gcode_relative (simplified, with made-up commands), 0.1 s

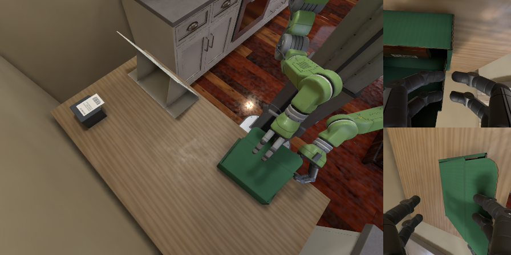R 435 -28 1033, 47 7 -88, -88 2 -47, 89, tips 18 -53 146, 18 52 147, -18 53 146, -18 -53 146. L 405 126 925, 82 1 -57, -5 100 -5, 10, tips 18 14 130, 18 -12 130, -18 -15 132, -18 12 131. Base. Camera 766 -95 1625, -31 -27 -91, -70 72 2

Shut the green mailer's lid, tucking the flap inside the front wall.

T1 G91 G1 X-0.9 Y0.8 Z-0.8 A0.0 B0.0 C0.0 S89.9
T2 G91 G1 X-1.8 Y18.6 Z3.5 A-0.1 B0.7 C0.0 S39.4
T2 M100 (thumb) 0.0 5.0 0.7
T2 M100 (index) 0.0 -5.7 0.5
T2 M100 (middle) 0.0 -6.9 -0.5
T2 M100 (ring) 0.0 5.9 0.0
